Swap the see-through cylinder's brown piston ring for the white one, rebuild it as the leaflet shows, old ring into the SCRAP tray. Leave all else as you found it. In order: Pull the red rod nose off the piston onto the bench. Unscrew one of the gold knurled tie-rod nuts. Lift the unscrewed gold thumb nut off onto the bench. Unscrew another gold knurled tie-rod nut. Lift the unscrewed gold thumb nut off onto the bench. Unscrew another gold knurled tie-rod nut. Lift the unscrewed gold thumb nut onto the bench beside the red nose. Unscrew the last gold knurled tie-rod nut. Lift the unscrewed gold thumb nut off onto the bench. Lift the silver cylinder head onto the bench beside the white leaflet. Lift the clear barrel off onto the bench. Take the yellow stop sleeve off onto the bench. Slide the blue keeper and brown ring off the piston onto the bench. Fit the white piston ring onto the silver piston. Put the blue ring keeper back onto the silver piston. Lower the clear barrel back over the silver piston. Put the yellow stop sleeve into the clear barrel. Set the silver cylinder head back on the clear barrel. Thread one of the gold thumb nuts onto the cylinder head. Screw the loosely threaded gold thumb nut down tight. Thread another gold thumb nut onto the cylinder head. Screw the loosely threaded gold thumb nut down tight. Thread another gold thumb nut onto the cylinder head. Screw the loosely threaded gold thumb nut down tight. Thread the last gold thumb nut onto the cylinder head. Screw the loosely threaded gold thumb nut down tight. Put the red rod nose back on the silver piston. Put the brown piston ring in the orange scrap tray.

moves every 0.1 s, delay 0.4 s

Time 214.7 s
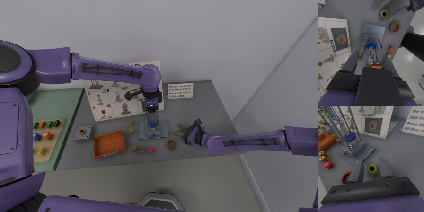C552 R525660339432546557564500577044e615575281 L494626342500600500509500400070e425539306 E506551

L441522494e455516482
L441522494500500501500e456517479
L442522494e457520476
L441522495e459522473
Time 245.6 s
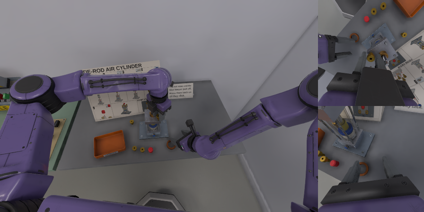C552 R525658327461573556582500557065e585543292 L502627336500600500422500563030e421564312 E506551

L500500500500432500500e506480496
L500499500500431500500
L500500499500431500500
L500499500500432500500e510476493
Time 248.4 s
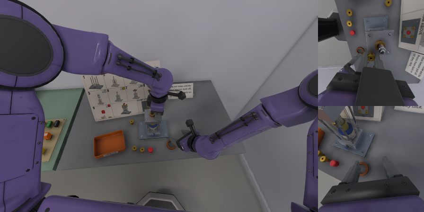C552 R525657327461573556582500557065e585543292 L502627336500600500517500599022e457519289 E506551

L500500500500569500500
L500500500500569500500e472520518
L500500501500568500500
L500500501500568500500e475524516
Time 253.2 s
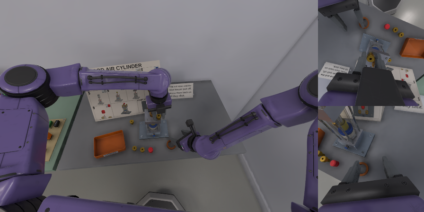C552 R525657327461573556582500557065e585543292 L501627336500600500405500467030e423556311 E506551

L500499500500432500500
L500499499500432499500e512478492
L500499500500431499500
L500500500500431500500e515477490
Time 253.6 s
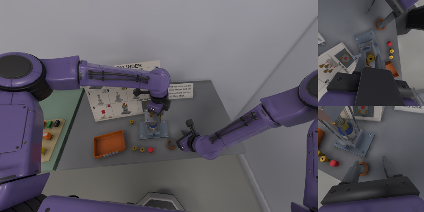C552 R525658327461573556582500557065e585543292 L501628336500600500467500406030e426547309 E506551

L500500500500432500500
L500500500500432500500
L500499500500432499500e521478486
L500499500500431499500
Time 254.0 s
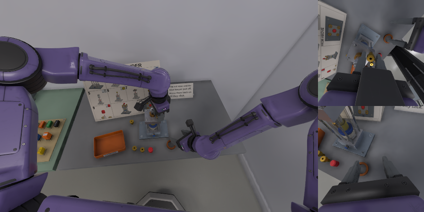C552 R525657327461573556582500557065e585543292 L501627336500600501553500415030e431538306 E506551

L500500499500432499500e523482485
L500500500499432500500
L500500500499432500500
L500499500500432500500e528486481
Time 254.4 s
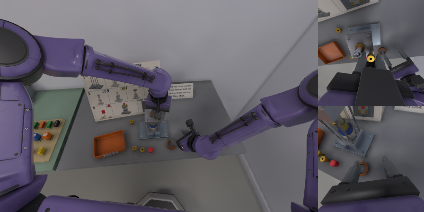C552 R525658327461573556582500557065e585543292 L501628336500600501599500488030e439529301 E506551

L500499500501436500500
L500499500500456500500
L499500500500480500470
hold
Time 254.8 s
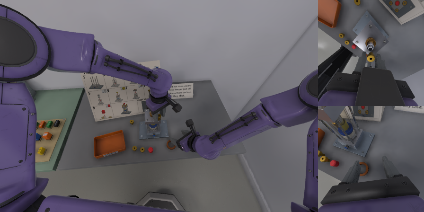C552 R525657327461573556582500557065e585543292 L502628336500600500571500570030e449522295 E506551

hold
hold
L500500500500504500500
L500500500500525500500
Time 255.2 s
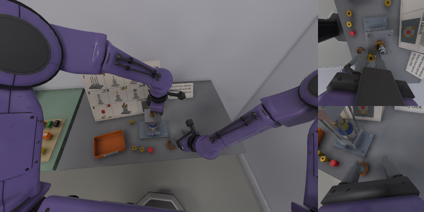C552 R525657327461573556582500557065e585543292 L501627336500600500517500599022e456519290 E506551

L500500500500549500500e477508515
L500500500500564500500
L500500500500568500500e469516520
L500501500500568500500
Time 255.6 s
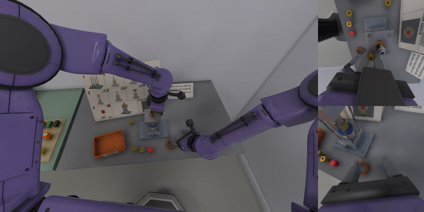C552 R525657327461573556582500557065e585543292 L501627336500600500519500598022e456519290 E506551

L500501500499568500500
L500500500499568500500e473522518
L500500500499568500500
L500500500500568500500e476525516
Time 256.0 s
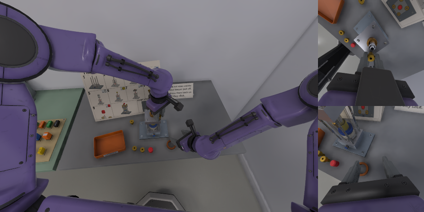C552 R525657327461573556582500557065e585543292 L502627336500600501579500561022e447523295 E506551

L500500500500569500500
L500500500500569500500e481526513
L500501500500568500500
L500501500500568500500e485526510
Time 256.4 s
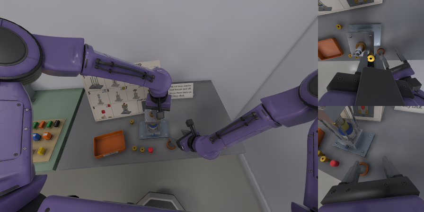C552 R525657327461573556582500557065e585543292 L501627336500600501597500477022e437530302 E506551

L500501500500568500500
L500501500500569500500e488526508
L500500499500569500500
L500500499500568500500e491526507
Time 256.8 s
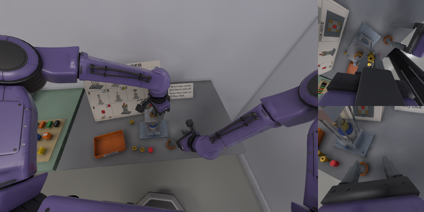C552 R525657327461573556582500557065e585543292 L501627336500600501542500409022e430540307 E506551

L500501499500568500500
L500501499500568500500e494524505
L500501499500569500500
L500500499500569500500e496524504
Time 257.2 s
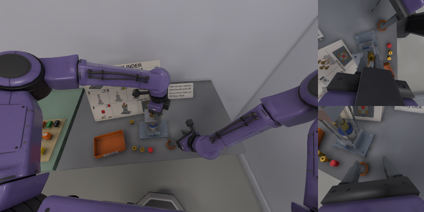C552 R525657327461573556582500557065e585543292 L501627336500600500455500411022e425548310 E506551

L500500499500569500500
L500500499500568500500e498523503
L500501499500568500500
L500501499500569500500e497522501
